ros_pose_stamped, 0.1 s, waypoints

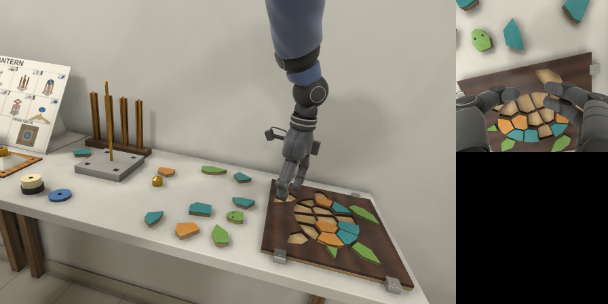R 479 -961 61, 0 -1 -100, 83 -56 1, 40, tips 0 -32 159, 15 30 161, -15 31 160. Base. Camera -91 -711 409, 91 -13 -39, -9 -99 11
pose: {position: {x: 0.4788, y: -0.9613, z: 0.0613}, orientation: {x: 0.883, y: 0.468, z: -0.002, w: 0.004}}
gripper: {position: 0.0401}
thumb: {thumb_x: 0.0000, thumb_y: -0.0320, thumb_z: 0.1588}
index: {index_x: 0.0152, index_y: 0.0304, index_z: 0.1607}
middle: {middle_x: -0.0152, middle_y: 0.0308, middle_z: 0.1604}
base: {forward: 0.0000, left: 0.0000, turn_left: 0.000}

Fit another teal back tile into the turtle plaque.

pose: {position: {x: 0.4860, y: -0.9037, z: 0.0597}, orientation: {x: 0.846, y: 0.533, z: 0.000, w: -0.002}}
gripper: {position: 0.0397}
thumb: {thumb_x: 0.0000, thumb_y: -0.0314, thumb_z: 0.1588}
index: {index_x: 0.0152, index_y: 0.0300, index_z: 0.1606}
middle: {middle_x: -0.0152, middle_y: 0.0309, middle_z: 0.1603}
base: {forward: 0.0001, left: -0.0001, turn_left: 0.000}
